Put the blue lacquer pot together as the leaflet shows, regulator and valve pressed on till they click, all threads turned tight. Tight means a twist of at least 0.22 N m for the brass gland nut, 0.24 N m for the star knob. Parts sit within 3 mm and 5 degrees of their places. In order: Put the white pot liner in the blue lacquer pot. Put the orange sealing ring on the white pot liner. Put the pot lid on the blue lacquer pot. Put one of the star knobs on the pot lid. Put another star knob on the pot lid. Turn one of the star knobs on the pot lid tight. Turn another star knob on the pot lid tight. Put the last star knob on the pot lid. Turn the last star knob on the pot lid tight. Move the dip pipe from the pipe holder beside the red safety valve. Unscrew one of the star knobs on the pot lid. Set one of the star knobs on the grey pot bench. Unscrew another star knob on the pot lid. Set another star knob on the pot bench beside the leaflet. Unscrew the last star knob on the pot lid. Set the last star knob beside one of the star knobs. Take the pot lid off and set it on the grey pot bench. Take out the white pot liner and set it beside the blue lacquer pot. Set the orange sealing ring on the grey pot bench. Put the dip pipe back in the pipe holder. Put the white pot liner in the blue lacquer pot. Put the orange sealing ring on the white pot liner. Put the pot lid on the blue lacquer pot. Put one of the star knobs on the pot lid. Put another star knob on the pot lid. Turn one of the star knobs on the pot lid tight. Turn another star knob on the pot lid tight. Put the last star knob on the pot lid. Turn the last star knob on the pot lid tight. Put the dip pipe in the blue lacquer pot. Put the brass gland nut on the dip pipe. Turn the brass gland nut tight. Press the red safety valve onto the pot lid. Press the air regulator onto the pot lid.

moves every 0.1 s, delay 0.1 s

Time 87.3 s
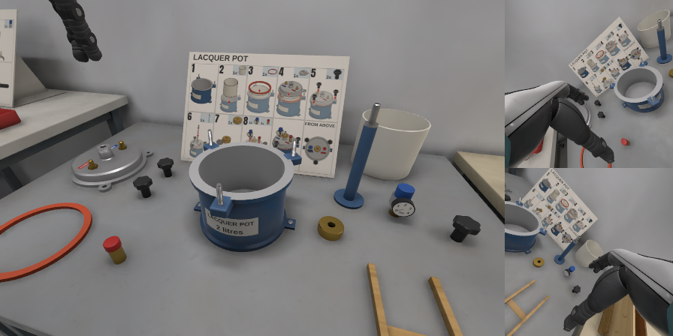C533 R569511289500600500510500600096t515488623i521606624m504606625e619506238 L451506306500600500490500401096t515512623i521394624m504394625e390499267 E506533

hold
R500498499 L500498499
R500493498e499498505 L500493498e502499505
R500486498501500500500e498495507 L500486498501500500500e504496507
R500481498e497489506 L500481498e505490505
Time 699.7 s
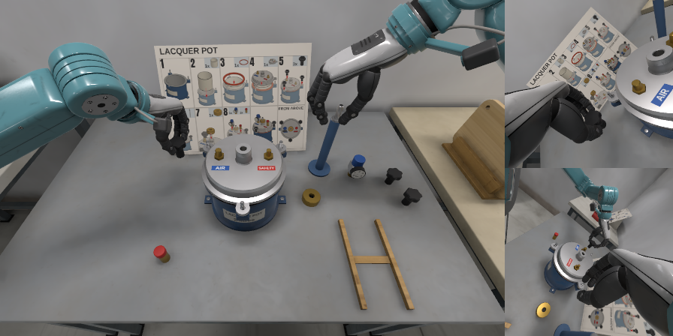C550 R533561331500600500402500517018t515530624i521563625m504563625e602548288 L461581343500600500478500403028t515476624i521432625m504433625e393554287 E500550

L533471511500496500500
L527486509500497500500
L517501506501498500500
L508512503
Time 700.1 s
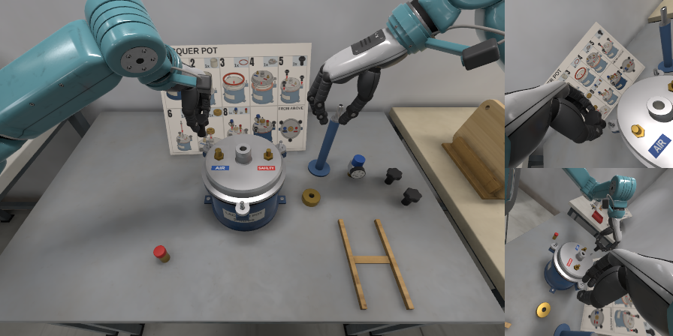C550 R533561331500600500402500517018t515530624i521563625m504563625e602548288 L472575347499600500483500402028t515476624i521432625m504433625e405551295 E500550

L502513500
L500508500
L500502500
hold
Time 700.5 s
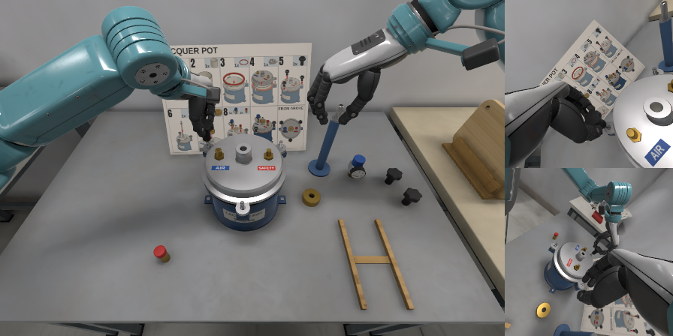C550 R533561331500600500402500517018t515530624i521563625m504563625e602548288 L473577347500600501483500402028t515476624i521432625m504433625e405553294 E500550

hold
L500500500
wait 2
L500500499499499500500
L500501499
L500502499
L500504499500500499500
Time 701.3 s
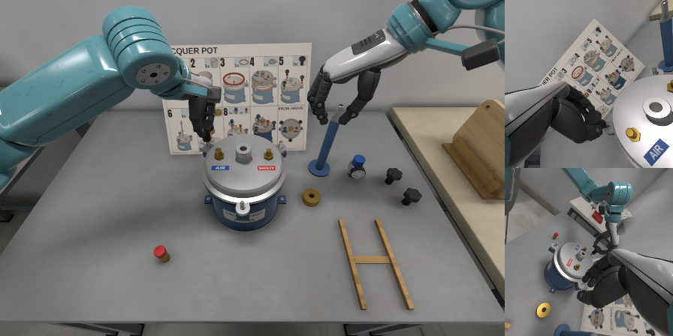C550 R533561331500600500402500517018t515530624i521563625m504563625e602548288 L473578346500600500483500401028t515476624i521432625m504433625e405553294 E500550

L500504500
L500504500
L500505500
L500506500
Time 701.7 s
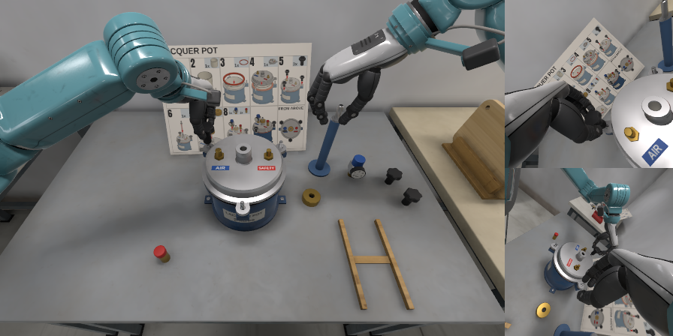C550 R533561331500600500402500517018t515530624i521563625m504563625e602548288 L473579346501600500483500401028t515476624i521432625m504433625e404554294 E500550

L499505500
L500505500
L500504500
L500504500
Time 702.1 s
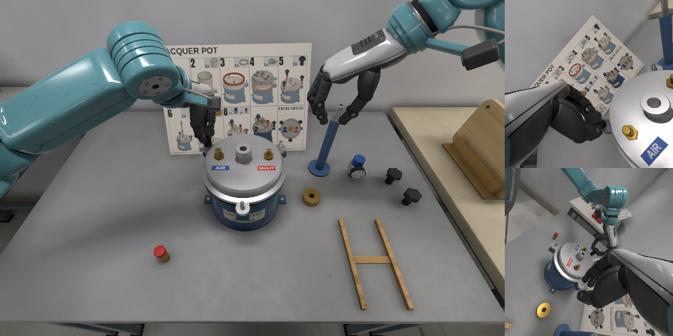C550 R533561331500600500402500517018t515530624i521563625m504563625e603548288 L473582346500600500483500401028t515476624i521432625m504433625e404556293 E500550

L500503500
L500502500
hold
L500500500
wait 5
L500500500500508500500
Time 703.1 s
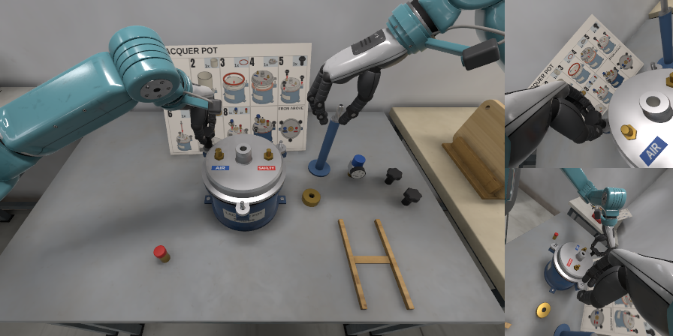C550 R533561331500600500402500517018t515530624i521563625m504563625e603548288 L473582346501600500483500401028t515476624i521432625m504433625e404556293 E500550

L500500500500518500500
L499501500499533500500
L499501499499546500500
L499501499500552500500
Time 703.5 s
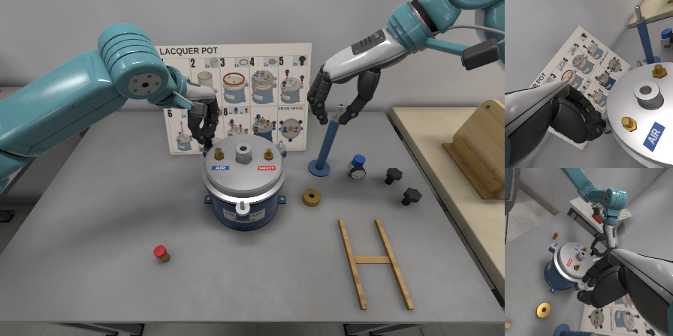C550 R533561331500600500402500517018t515530624i521563625m504563625e602548288 L473582346500600499451499413028t516476624i521432625m504433625e399555291 E500550

L499501500500554500500
L498501500500555500500
L498501500499551499500
L499501500499533499500t500483496m501505499
